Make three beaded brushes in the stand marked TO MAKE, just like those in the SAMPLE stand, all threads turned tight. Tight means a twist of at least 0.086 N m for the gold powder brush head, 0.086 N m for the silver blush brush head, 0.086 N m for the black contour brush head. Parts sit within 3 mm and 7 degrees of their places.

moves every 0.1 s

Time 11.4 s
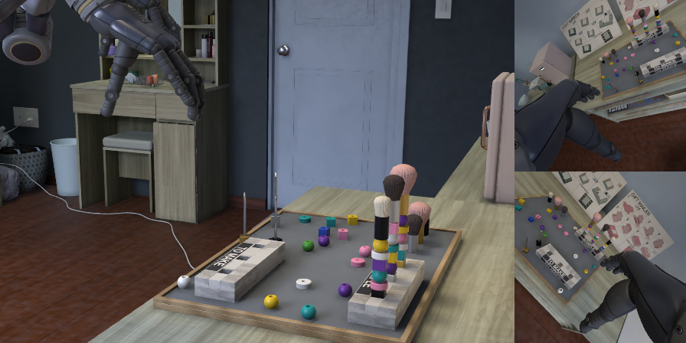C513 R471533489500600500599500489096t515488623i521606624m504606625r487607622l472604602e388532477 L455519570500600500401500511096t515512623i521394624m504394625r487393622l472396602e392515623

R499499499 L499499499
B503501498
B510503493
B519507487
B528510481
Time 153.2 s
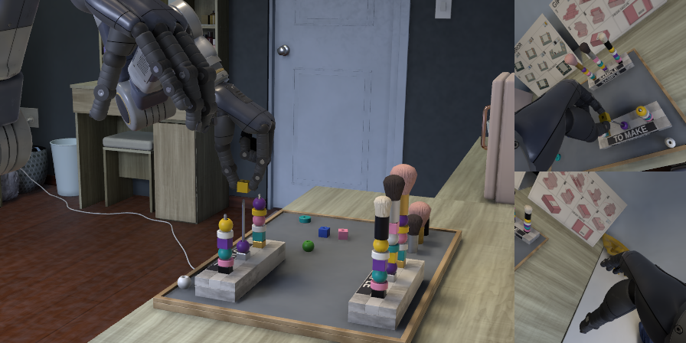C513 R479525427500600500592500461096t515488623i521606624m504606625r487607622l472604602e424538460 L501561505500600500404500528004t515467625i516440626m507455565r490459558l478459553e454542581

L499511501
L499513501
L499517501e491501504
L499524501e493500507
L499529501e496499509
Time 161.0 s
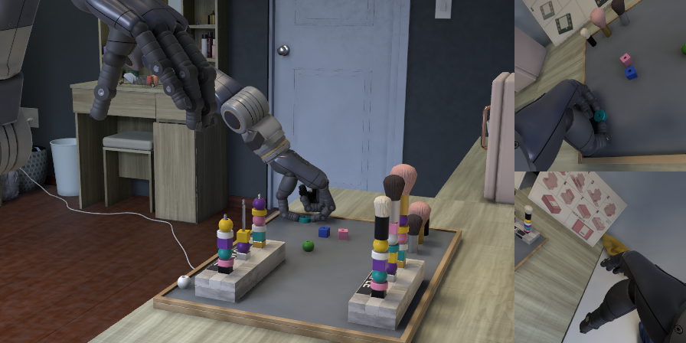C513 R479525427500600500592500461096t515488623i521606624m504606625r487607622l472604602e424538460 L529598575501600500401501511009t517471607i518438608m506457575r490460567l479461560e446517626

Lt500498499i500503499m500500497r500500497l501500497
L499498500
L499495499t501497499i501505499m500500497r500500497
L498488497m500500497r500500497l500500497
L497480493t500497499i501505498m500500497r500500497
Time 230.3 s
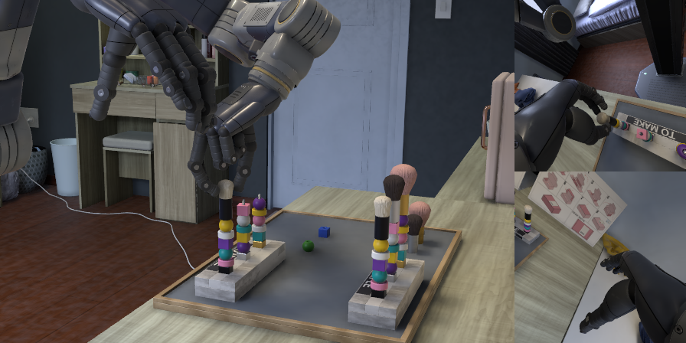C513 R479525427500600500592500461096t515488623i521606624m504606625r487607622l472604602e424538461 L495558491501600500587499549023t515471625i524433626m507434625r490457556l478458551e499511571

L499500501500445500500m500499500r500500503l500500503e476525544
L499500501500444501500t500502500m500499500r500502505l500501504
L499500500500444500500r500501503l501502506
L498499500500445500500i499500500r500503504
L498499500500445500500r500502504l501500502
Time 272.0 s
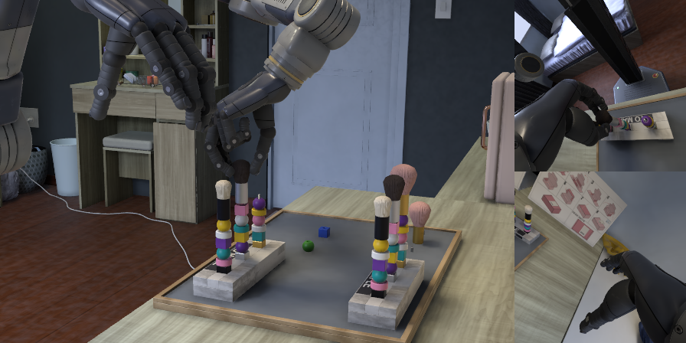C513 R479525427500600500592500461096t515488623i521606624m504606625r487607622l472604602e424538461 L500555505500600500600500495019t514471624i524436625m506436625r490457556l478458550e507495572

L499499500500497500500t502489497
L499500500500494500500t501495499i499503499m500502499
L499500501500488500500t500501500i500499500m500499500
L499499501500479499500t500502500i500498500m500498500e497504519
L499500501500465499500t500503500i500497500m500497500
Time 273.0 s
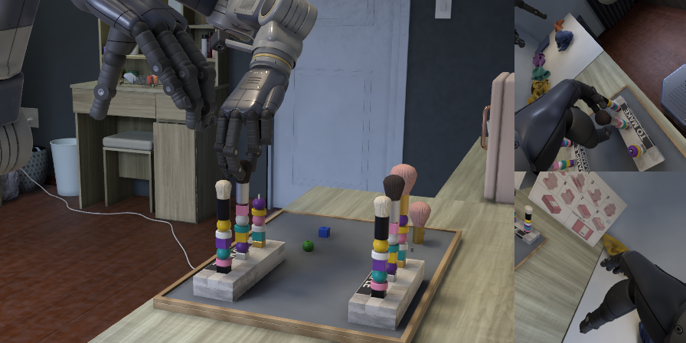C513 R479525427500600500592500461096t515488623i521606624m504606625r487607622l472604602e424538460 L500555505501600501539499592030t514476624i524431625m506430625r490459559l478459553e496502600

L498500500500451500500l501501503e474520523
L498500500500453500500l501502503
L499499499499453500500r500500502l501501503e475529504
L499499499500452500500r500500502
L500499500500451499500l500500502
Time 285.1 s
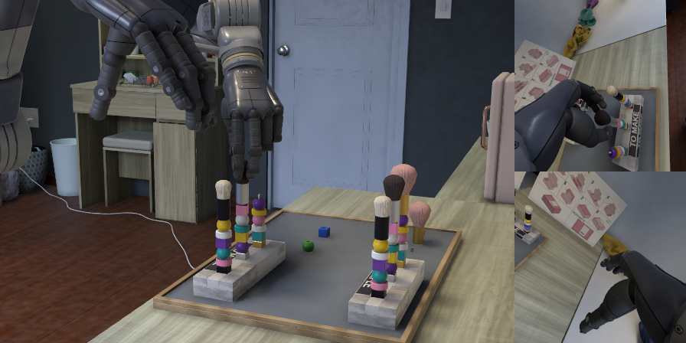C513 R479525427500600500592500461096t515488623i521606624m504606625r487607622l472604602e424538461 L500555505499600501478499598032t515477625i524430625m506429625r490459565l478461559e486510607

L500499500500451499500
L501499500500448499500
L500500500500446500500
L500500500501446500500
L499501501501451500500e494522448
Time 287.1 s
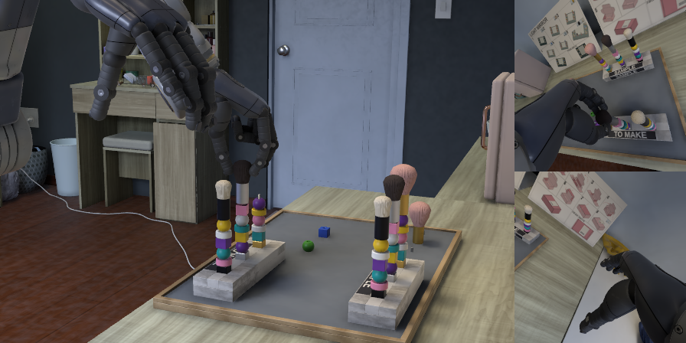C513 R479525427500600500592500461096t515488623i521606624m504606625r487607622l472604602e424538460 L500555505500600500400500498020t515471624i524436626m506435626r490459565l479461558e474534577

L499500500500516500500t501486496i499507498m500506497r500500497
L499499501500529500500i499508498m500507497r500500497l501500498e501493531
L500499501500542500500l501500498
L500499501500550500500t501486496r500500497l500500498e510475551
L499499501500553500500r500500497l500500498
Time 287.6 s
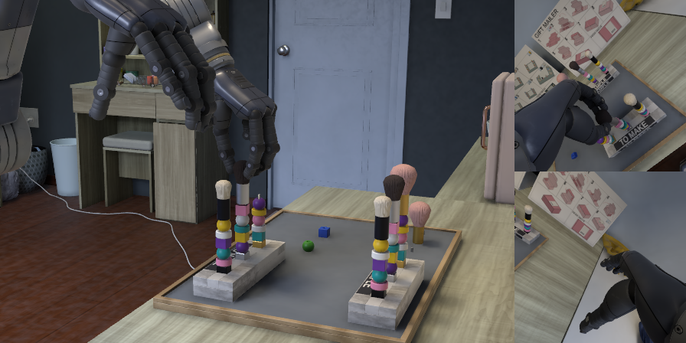C513 R479525427500600500592500461096t515488623i521606624m504606625r487607622l472604602e424538461 L500555505500600501423499564019t515470624i524436625m506436625r490460560l479460554e476528594

L498500501500553500500l500500498
L499500501499551501500r500499497l500499498
L499500501499548501500
L500499500499547501500
L500499500500546500500r499499499l500499499
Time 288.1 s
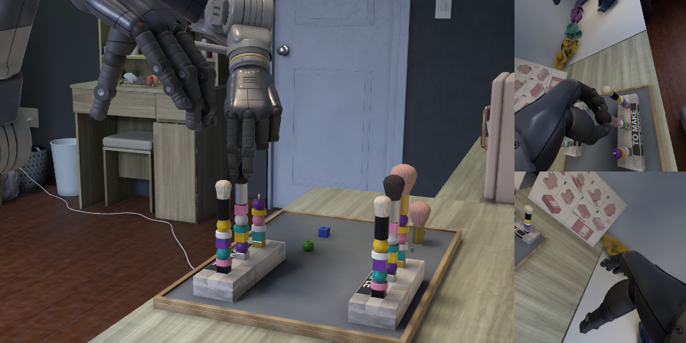C513 R479525427500600500592500461096t515488623i521606624m504606625r487607622l472604602e424538461 L500555505500600501504499600019t515470624i524436625m506436625r490459557l479459552e489506607

L500499499500548500500
L499499499499550501500
L499499499499552501500t502485496r500499499l500499499
L499499499500553500500
L498499499500553500500e522488451
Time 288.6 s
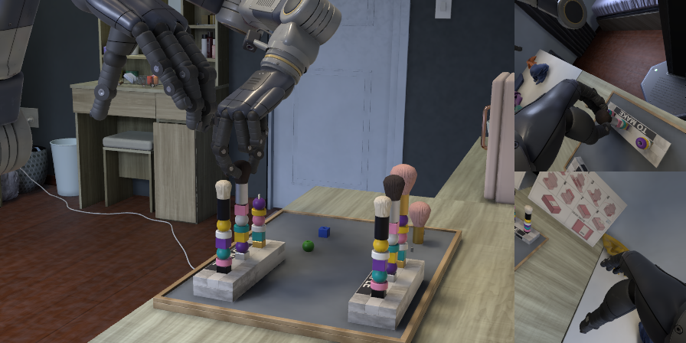C513 R480525427500600500592500461096t515488623i521606624m504606625r487607622l472604602e424538461 L500555505500600500584500555019t516470624i524436626m506436625r490458556l478458551e501501591

L498499499500552500500
L499499500500545500500e514484456
L499499500500534500500
L499499501500520500500
L498499501
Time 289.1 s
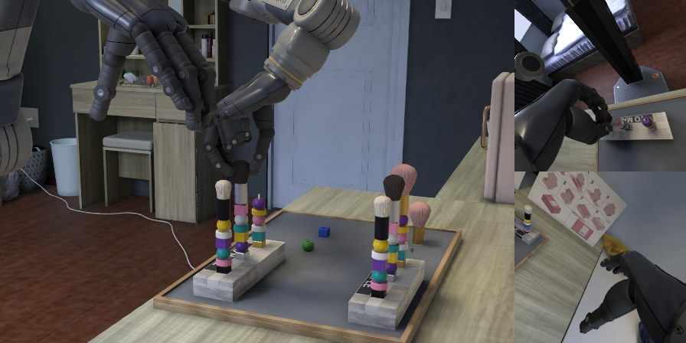C513 R479525427500600500592500461096t515488623i521606624m504606625r487607622l472604602e424538461 L500555505500600500600500495019t516470624i524436626m506436625r490458556l478458551e507494572

L499499501
hold
Lt501488497m500506498r500499500
L499499500500498500500t500495499i499503499m500503499
L499499500500496500500t500501500i500499500m500499500r500501500
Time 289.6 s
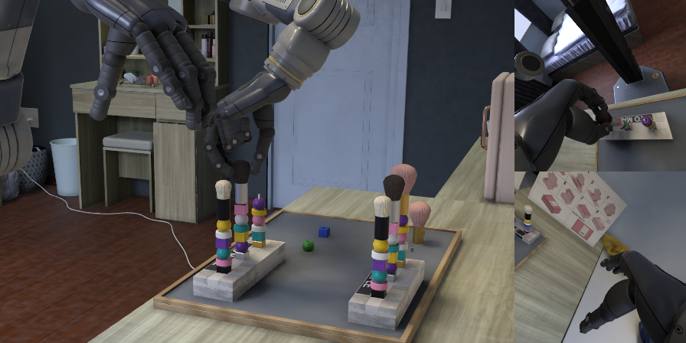C513 R479525427500600500592500461096t515488623i521606624m504606625r487607622l472604602e424538461 L500555505500600500600500497020t516470625i524435626m506435625r490457556l478458551e507494572

L499499501500489500500t500502500i500498500m500498500r500501500
L499500501500481500500t500503500i500497500m500497500
L499500501499468500500t500503500i500496500m500496500e493508531
L499500501499455500500t500504500i500496500m500496500r500501504l500502503
L499500502500449500500m500498500l500501503e482513548
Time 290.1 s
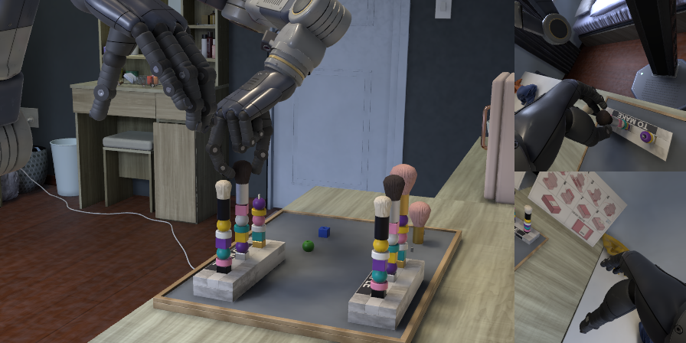C513 R479525427500600500592500461096t515488623i521606624m504606625r487607622l472604602e424538461 L500555505500600500585500552030t515475625i524430626m506430625r490459558l478459552e503499585

L499499501500447500500m500499500r500501507l501502506
L498499501500448500500l501501503e478508541
L498499500500449500500r500501504
L498500500500451500500r500500502l500500502e475517525
L499500500500453500500r500500502e474526515
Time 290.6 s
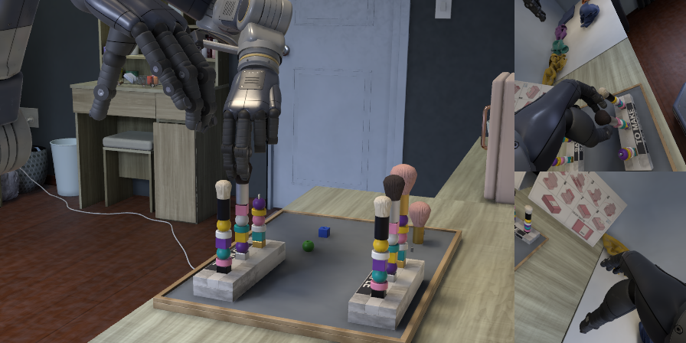C513 R479525427500600500592500461096t515488623i521606624m504606625r487607622l472604602e424538461 L500555505500600500508500600032t515476625i524429626m506430625r490460564l478460557e491505606

L499500500500453500500i499500500r500500502
L499499499500452499500l500500502
L500499499500451499500
L500499500500449499500
L500500500500447500500l501501501
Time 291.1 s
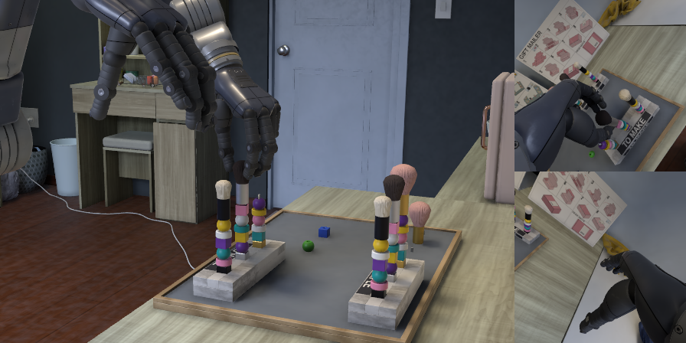C513 R479525427500600500592500461096t515488623i521606624m504606625r487607622l472604602e424538460 L500555505500600499426500567032t515476625i523429626m506430625r490460566l478460559e478523601

L500500500501446500500
L499501501502449500500e493523447
L498502501502459500500
L499501501501471499500
L499501502501485500500
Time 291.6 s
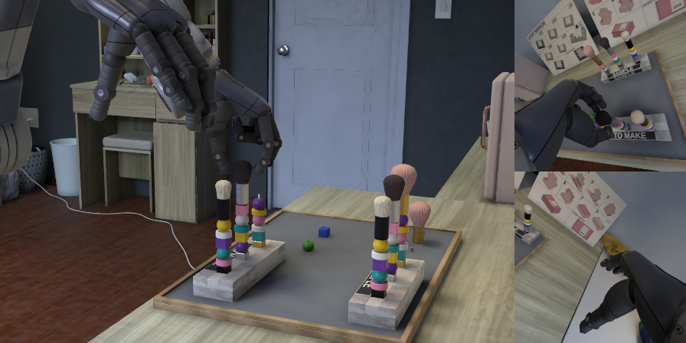C513 R479525427500600500592500461096t515488623i521606624m504606625r487607622l472604602e424538461 L500555504500600499400500499032t515476625i523429626m506430625r490460566l479461560e473535578

L498500502501496500500
hold
hold
Lt500494500i500506500m500505500
L500500500
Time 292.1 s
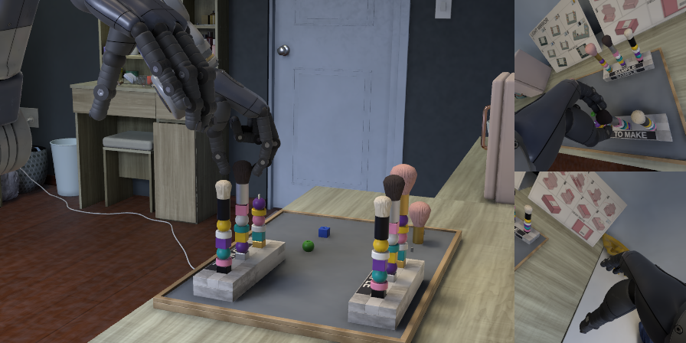C513 R479525427500600500592500461096t515488623i521606624m504606625r487607622l472604602e424538461 L500555505500600500400500498027t515474625i523432626m506432625r490460566l479461560e473535576

Li500506500m500505500
Lt500495500i500506500m500505500
L499500501t499500500i500501500m500505500
Lt500497499i500503499m500501499
Lt500491497i500504498m500502498r500500498l500499498
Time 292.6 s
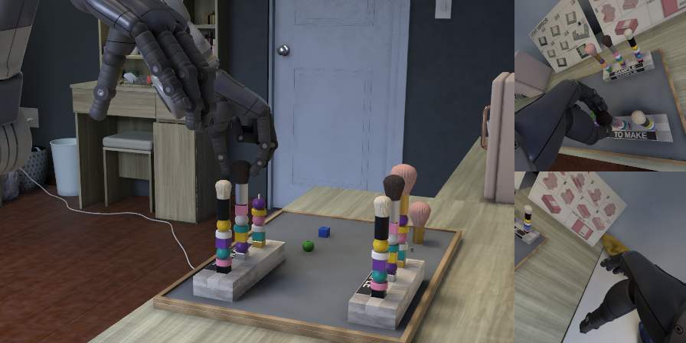C513 R479525427500600500592500461096t515488623i521606624m504606625r487607622l472604602e424538461 L500555505500600500400500498022t515473625i524436626m506436625r490460566l479461560e473535576

Lt501486496i499506498m500503498r500500497l500500497
L499500500500503500500t501488497l501500497
L499499500500514500500m500505498r500500497l501500497
L499499501500527500500r500500497e501494528
L499499501500540500500i499507498r500500497l500500498
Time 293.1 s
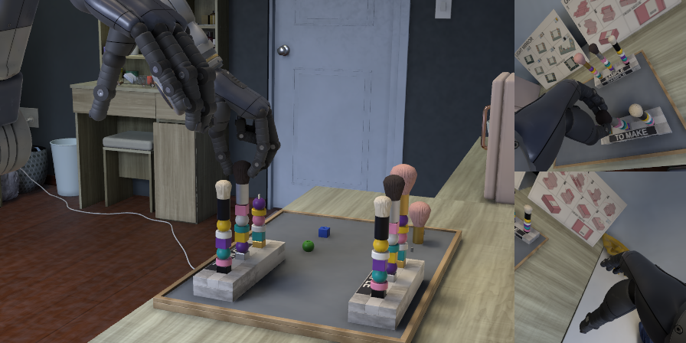C513 R479525427500600500592500461096t515488623i521606624m504606625r487607622l472604602e424538461 L500555504500600501404500526020t515471624i524436625m506436625r490460561l479461555e473534583

L499499502500549500500t501488496r500500497l500500498e508478550
L499500501500552500500t501486496i499508498m500506498l500500498
L499500501500552501500r500499497l500499498
L499500501500551501500l500499498
L499500501499549501500t502486496
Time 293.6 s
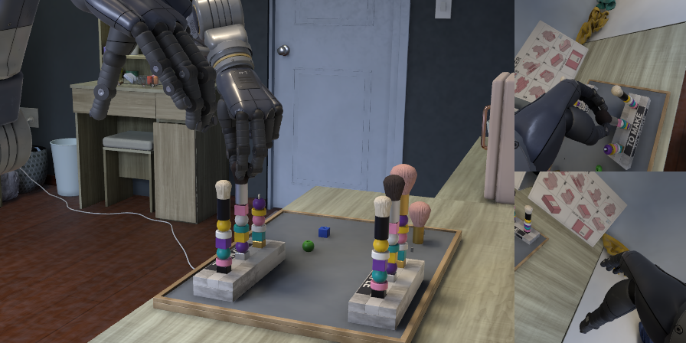C513 R479525427500600500592500461096t515488623i521606624m504606625r487607622l472604602e424538461 L500556505500600501466499594019t515470624i524436625m506436625r491459558l479460552e481517605

L500499500499547501500r499499499l500499499
L500499500500547500500
L500499499500548500500
L500499499499549501500t501486496r500499499l500499499
L499499499499551501500
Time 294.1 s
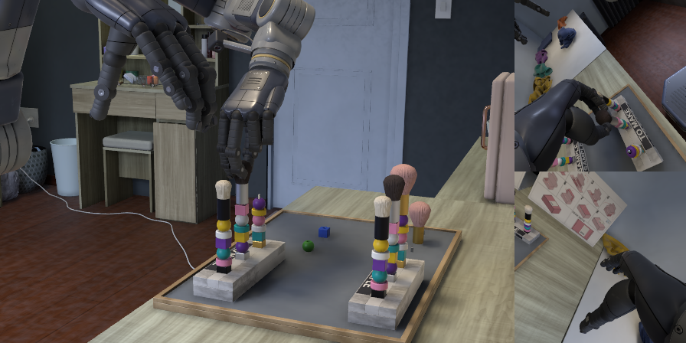C513 R479525427500600500592500461096t515488623i521606624m504606625r487607622l472604602e424538461 L500556505500600500552500585019t516470624i524436626m506436625r490458557l478458551e495503601

L498499499500553500500
L498499499500554500500e524485452
L498499499500553500500
L499499500500546500500
L499498500500536500500
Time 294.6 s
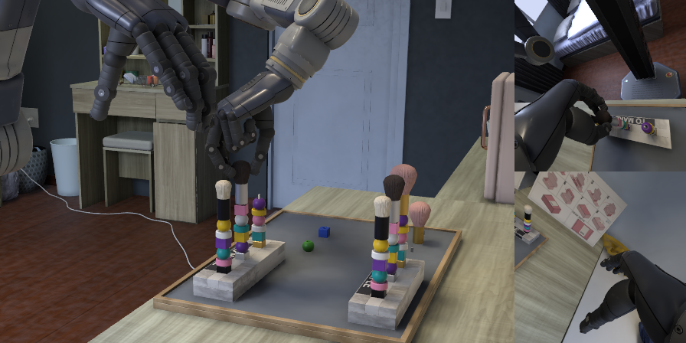C513 R480525427500600500592500461096t515488623i521606624m504606625r487607622l472604602e424538461 L500555505500600500599500516019t516470624i524436626m506436625r490458556l478458551e506497577

L499498500500523500500e505491477
L499499501
L499500502500502500500
hold
hold
Lt500487496r500499500
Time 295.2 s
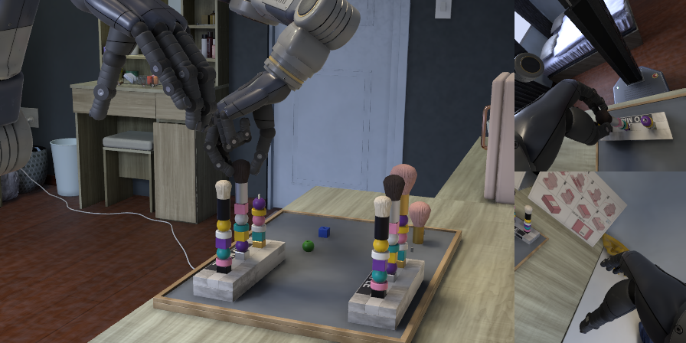C513 R479525427500600500592500461096t515488623i521606624m504606625r487607622l472604602e424538460 L500555505500600500600500495019t516470624i524436626m506436625r490458556l478458551e507495572

L499500500500498500500t500494499i499504499m500503499
L499499500500495500500t500501500i500499500m500499500r500501500
L499499500500487500500t500502500i500498500m500498500r500501500
L498499501500478500500t500502500i500497500m500497500
L499500501500465499500t500503500i500496500m500496500e492508534
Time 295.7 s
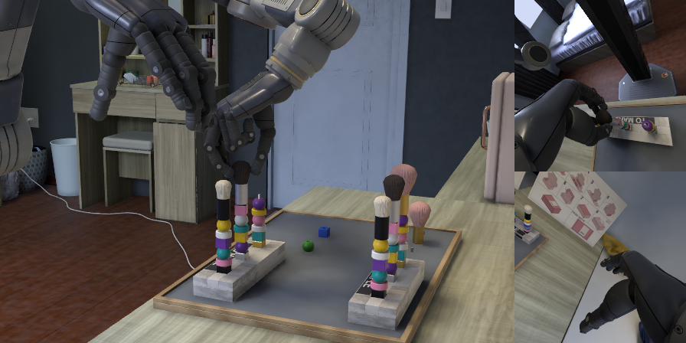C513 R479525427500600500592500461096t515488623i521606624m504606625r487607622l472604602e424538460 L500555505500600500600500509023t516472624i524434626m506434625r490458556l478458551e506497577

L499500501500454499500t500504500i500495500m500496500r500501502l500501502
L499500502500448500500i500497500r500501503l500501503e481513548
L499499501499447500500r500501507l501502506
L499499500499448500500l500501504
L498499500500449500500r500500504l500500503
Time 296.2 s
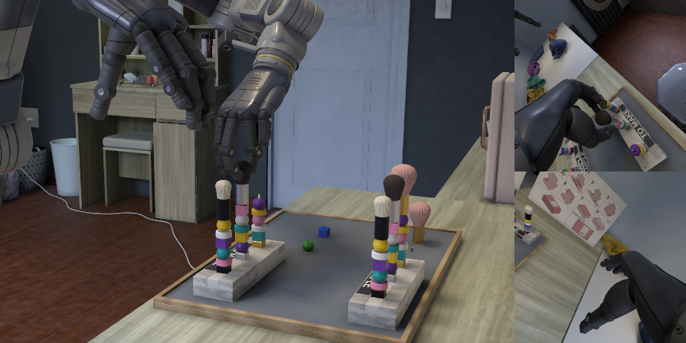C513 R479525427500600500592500461096t515488623i521606624m504606625r487607622l472604602e424538461 L500555505500600500556500583032t515476624i524430626m506430625r490460561l478460555e495503600

L498499500500451500500r500500502l500500502e475517523
L499500500500453500500r500500502
L499500500500453500500r500500502e476528503
L499499500500453500500l500500501
L500499499500451499500
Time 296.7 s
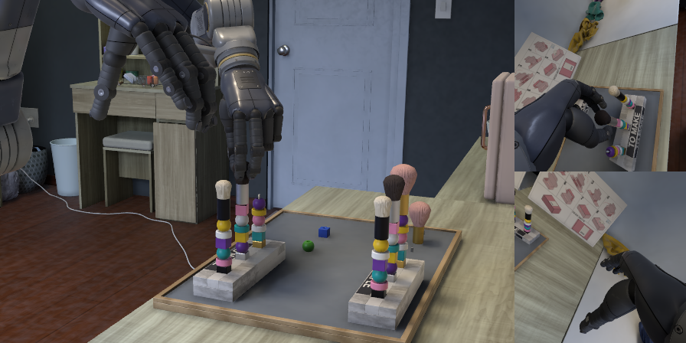C513 R479525427500600500592500461096t515488623i521606624m504606625r487607622l472604602e425538460 L500555505499600500461500592032t515477624i524430626m506430625r490460565l478460558e482516606

L500500500501448499500
L500500500501447500500l501501501
L500500500501446500500
L499501501501451500500
L498502502501461499500e500509460
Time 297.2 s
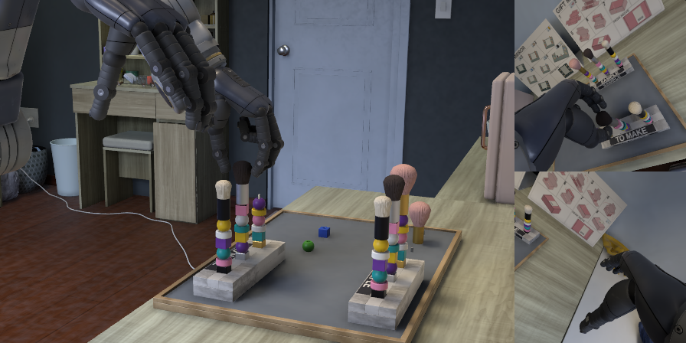C513 R479525427500600500592500461096t515488623i521606624m504606625r487607622l472604602e425538460 L500555504499600499404500529032t515477624i524430626m506430625r490460566l479461559e472534583

L498501502502474499500
L499500501501488500500
hold
hold
hold
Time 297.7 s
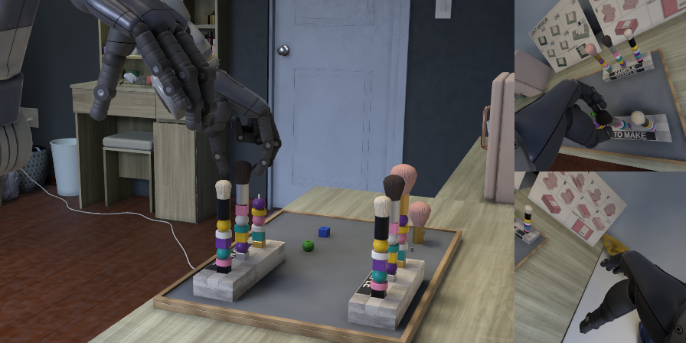C513 R479525427500600500592500461096t515488623i521606624m504606625r487607622l472604602e424538460 L500555505500600500400500498032t515477624i524430626m506430625r490460566l479461559e473535576

Lt500495500i500506499m500505500
hold
L499501501i500506500
Lt499496500i500504500m500505500
L499500501t499501500i500504500m500505500
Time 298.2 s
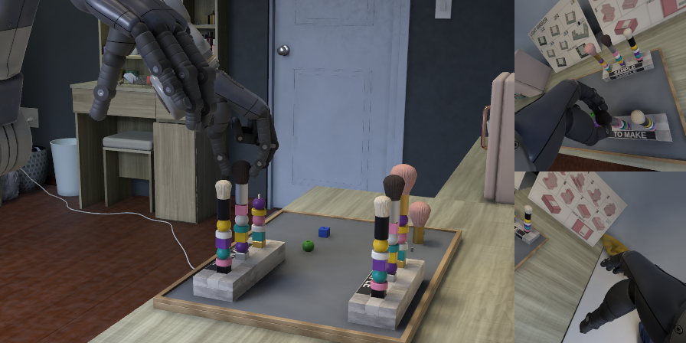C513 R479525427500600500592500461096t515488623i521606624m504606625r487607622l472604602e424538460 L500555505500600500400500498022t515473625i524436625m506436625r490460566l479461559e473535577

Lt500499500i500501500m500501500
Lt501492498i499502499m500501499r500500499l500500499
Lt502485496i499504499m500503498r500500497l500500497
L499499500500505500500t501484495i499506498m500505497l501500497
L499499500500516500500t501487496i499507498m500506497r500500497
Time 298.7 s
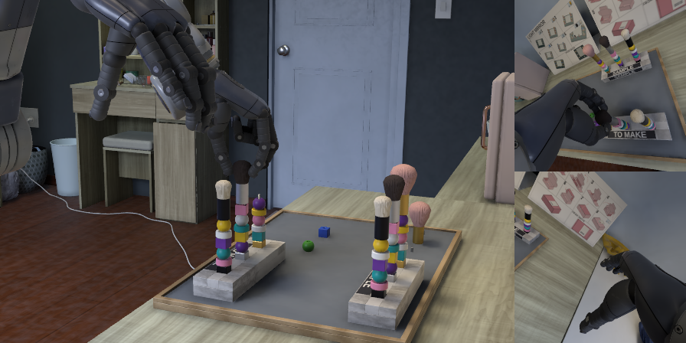C513 R479525427500600500592500461096t515488623i521606624m504606625r487607622l472604602e424538460 L500555505500600500400500504019t516470624i524436625m507435625r490460563l479461557e473535577

L500499501500529500500t501487497i499508498m499508498r500500497l501499498e499495530
L500499501500542500500l500500498
L499499501500550500500r500500497l500500498e509477550
L498500501500553500500m500506497r500500497l500500498
L499500501500553500500
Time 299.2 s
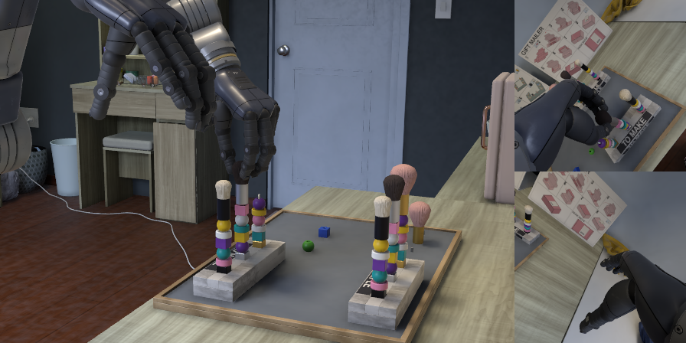C513 R479525427500600500592500461096t515488623i521606624m504606625r487607622l472604602e424538461 L500556505500600501437499578019t516471624i524437625m506437625r491460559l479461554e476526599

L499500501500552501500r500499498l500499498
L499500501500550501500
L500499500499548501500
L500499500499547501500t500487496m500506498r499499499l500499499
L500499499499548500500
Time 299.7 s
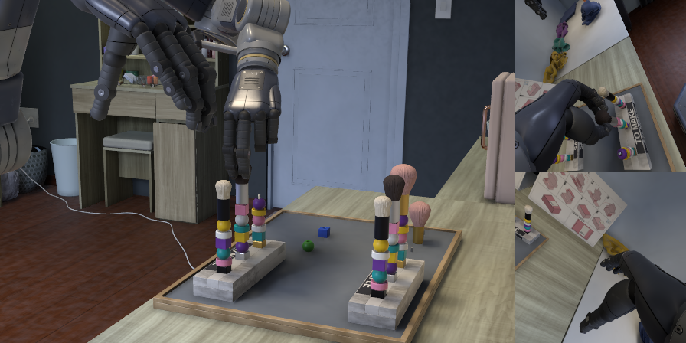C513 R479525427500600500592500461096t515488623i521606624m504606625r487607622l472604602e424538461 L500556505500600501514499599019t516471624i524437625m506436625r490459557l479460552e490506606

L500499499499550500500
L499499499500552501500r500499499l500499499
L498499499500553501500
L498499499499553500500e523486451
L498498499499552500500
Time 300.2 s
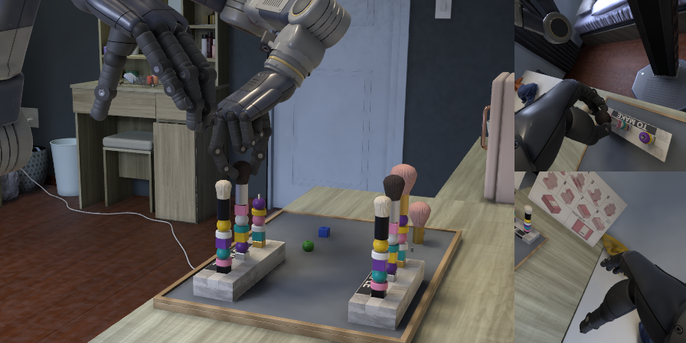C513 R480525427500600500592500461096t515488623i521606624m504606625r487607622l472604602e424538461 L500556505500600500593500536019t516470624i524437625m506436625r490458556l478458551e503500586

L499498500500544500500
L499499500500533500500e508488467
L499499501500518499500
L499499501500506499500
L499500501500501500500
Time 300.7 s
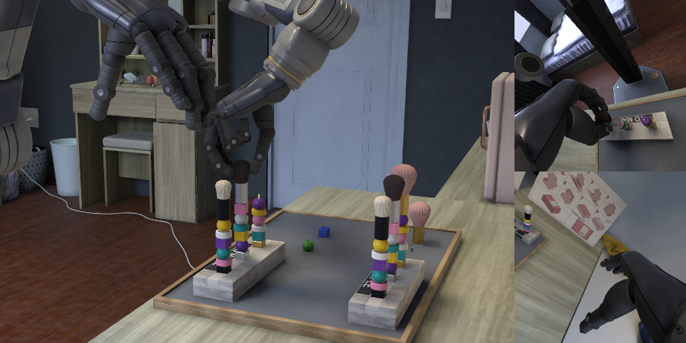C513 R479525427500600500592500461096t515488623i521606624m504606625r487607622l472604602e424538461 L500555505500600500600500495019t516470624i524437625m506436625r490458556l478458551e507495572

hold
Lt499490497i499506498m500505498r500499500
L499499500500498500500t500496499i500502499m500502499
L499499500500495500500t500501500i500499500m500499500r500501500
L498500501500485500500t500502500i500498500m500498500r500501500
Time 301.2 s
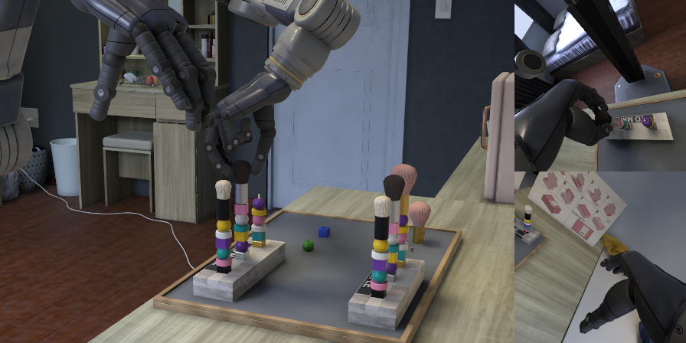C513 R479525427500600500592500461096t515488623i521606624m504606625r487607622l472604602e424538461 L500555505500600500600500501021t515472624i524436625m506435625r490458556l478458551e507495573

L498500501500474500500t500503500i500497500m500497500
L499499502500462500500t500504500i500496500m500496500e490511536
L500499502500453500500t500504500i500494500m500496500r500502502l500501501
L500500501500448500500i499496500r500501506l501502505e480513547
L499500500500447499500t500501500r500501506l500502504
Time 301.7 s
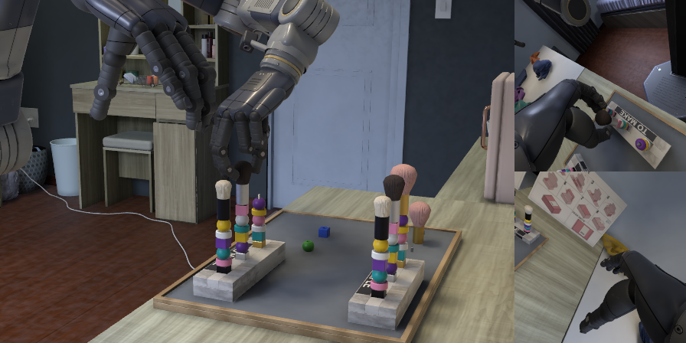C513 R479525427500600500592500461096t515488623i521606624m504606625r487607622l472604602e424538461 L500556505500600500575500566031t515476624i524430625m506430625r490460558l478459552e500502592

L498499500500449500500l501501506e477509540
L498499500499450500500r500500502l500501504e476512531
L498500500500451500500r500500502l501501504e472523521
L498499500500451500500r500500502l500500502
L499499499500451500500r500500502e474531500
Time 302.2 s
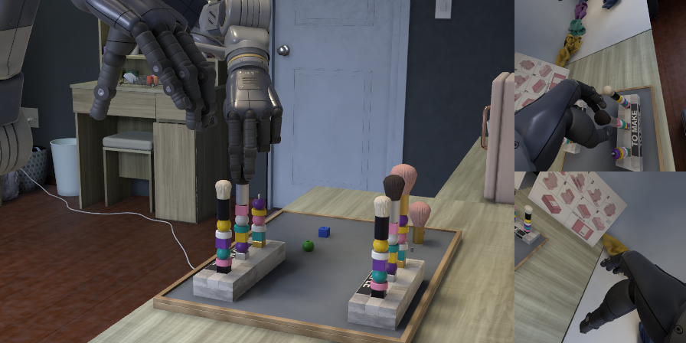C513 R479525427500600500592500461096t515488623i521606624m504606625r487607622l472604602e424538460 L500555505500600500482500598032t515477624i523430625m506430625r490460564l479461559e486511607

L500499499500451499500r500500502
L501499500500449499500
L500500500500447500500
L500500500501446500500
L500501501502445500500e491525445
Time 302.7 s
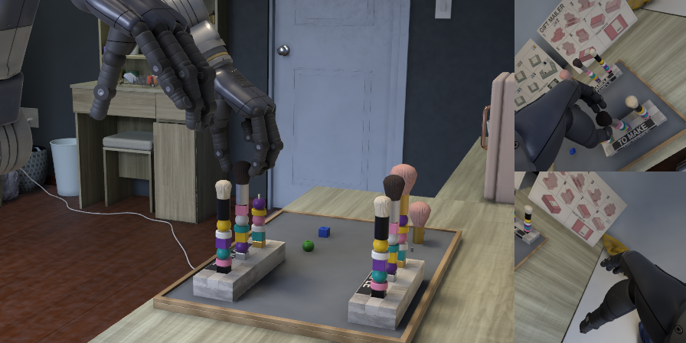C513 R479525427500600500592500461096t515488623i521606624m504606625r487607622l472604602e425538460 L500555504499600499409500541032t515477624i523430625m506430625r490460566l479461559e472531592

L499502502502452500500
L498501502501466499500
L498501502501481499500
L499501502501493500500
hold
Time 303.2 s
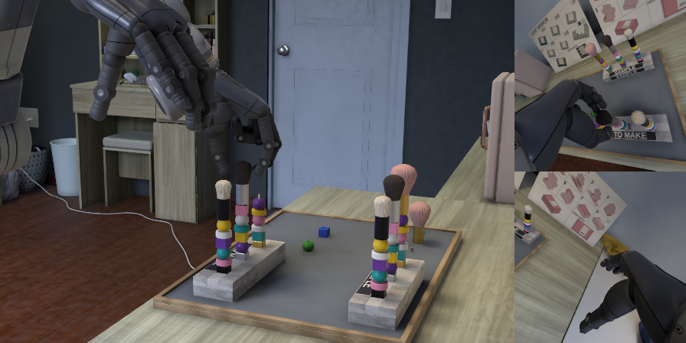C513 R479525427500600500592500461096t515488623i521606624m504606625r487607622l472604602e424538461 L500555505500600500400500498032t515477624i523430625m506430625r490460566l479461559e471536576

L499500501
hold
Lt500496500i500505500m500505500
hold
Lt500496500i500505500m500505500
Lt500497500i500505500m500505500
